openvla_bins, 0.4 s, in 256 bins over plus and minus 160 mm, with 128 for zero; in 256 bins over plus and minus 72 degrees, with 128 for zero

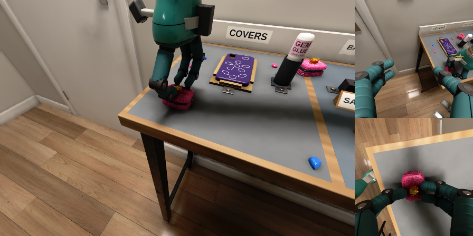R 1 -52 287, 0 71 71, 50 -61 61, 22, tips 0 -20 130, 12 19 131, -12 19 131. L -235 -255 179, 51 4 86, 75 46 -47, 75, tips 0 46 146, 12 -45 147, -12 -45 147. Base. Head -6 45. Camera 193, 0 -71 -70

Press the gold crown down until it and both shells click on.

128 128 128 128 128 128 22 128 134 127 128 124 128 128 124 128 128 128 128 128 128 128 152 128 128 128 128 128 128 128 128 128 128 128 128 128 128
